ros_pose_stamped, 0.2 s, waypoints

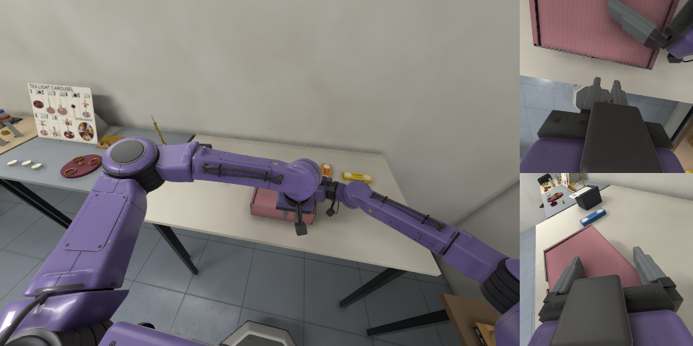R 622 -36 83, 39 86 -34, 89 -44 -9, 94. L 458 -19 115, 21 1 -98, 1 -100 0, 22. Base. Head 11 44. Camera 130 16 598, 71 14 -69, 19 -98 0
right_pose: {position: {x: 0.6217, y: -0.0359, z: 0.0828}, orientation: {x: -0.707, y: -0.410, z: -0.468, w: 0.336}}
right_gripper: {position: 0.0940}
left_pose: {position: {x: 0.4580, y: -0.0191, z: 0.1149}, orientation: {x: -0.995, y: -0.006, z: -0.104, w: 0.002}}
left_gripper: {position: 0.0224}
base: {forward: 0.0000, left: 0.0000, turn_left: 0.000}
head: {pan: 0.194, tilt: 0.768}

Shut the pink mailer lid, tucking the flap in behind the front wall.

right_pose: {position: {x: 0.6227, y: -0.0434, z: 0.0972}, orientation: {x: -0.709, y: -0.413, z: -0.467, w: 0.331}}
left_pose: {position: {x: 0.4556, y: -0.0033, z: 0.1223}, orientation: {x: -0.994, y: -0.003, z: -0.106, w: 0.003}}
left_gripper: {position: 0.0618}
